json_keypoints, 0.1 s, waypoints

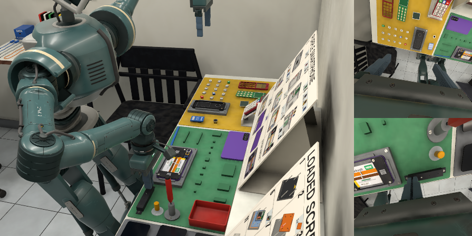R 324 -213 34, 0 0 -100, 0 -100 0, 3. L 365 337 320, 0 0 -100, 0 -100 0, 110. Base. Camera 698 -992 759, -28 81 -51, 95 29 -7
{"right": {"points": [324.1, -213.0, 154.3, 323.9, -201.5, 34.3, 323.8, -224.5, 34.3]}, "left": {"points": [364.7, 337.3, 440.5, 364.9, 272.3, 320.4, 364.7, 402.3, 320.5]}, "base": [0.0, 0.0, 0.000]}

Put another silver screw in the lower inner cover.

{"right": {"points": [328.8, -206.2, 161.7, 329.0, -196.0, 41.7, 328.9, -216.0, 41.7]}, "left": {"points": [364.8, 337.4, 440.3, 365.0, 272.5, 320.3, 364.8, 402.5, 320.3]}, "base": [-0.4, -0.1, 0.000]}
